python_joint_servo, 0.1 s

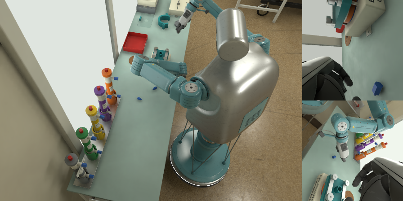R joints 75 29 -39 90 91 -96 -58, 529 -126 262, 22 6 -97, -26 96 0, 15, tips 17 26 106, 17 68 108, 6 44 74. L joints 95 13 -123 118 43 -108 100, 421 158 55, 1 61 -79, -100 1 0, 15, tips 17 -26 107, 17 -68 108, 6 -44 74. Torso joints 258. Base. Camera -276 762 1254, 42 -36 -83, -61 -79 3
right.servo_j([1.311, 0.511, -0.676, 1.568, 1.583, -1.668, -1.006])
right.gripper.move(0.015)
right.move_thumb(0.017, 0.026, 0.106)
right.move_index(0.017, 0.068, 0.108)
right.move_middle(0.006, 0.044, 0.074)
left.servo_j([1.653, 0.235, -2.149, 2.051, 0.758, -1.884, 1.742])
left.gripper.move(0.015)
left.move_thumb(0.017, -0.026, 0.107)
left.move_index(0.017, -0.068, 0.108)
left.move_middle(0.006, -0.044, 0.074)
torso.move(0.258)
base.move(0.000, 0.000, 0.000)

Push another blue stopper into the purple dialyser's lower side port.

right.move_thumb(0.017, 0.026, 0.107)
right.move_index(0.018, 0.068, 0.108)
left.servo_j([1.606, 0.224, -2.178, 2.009, 0.717, -1.864, 1.753])
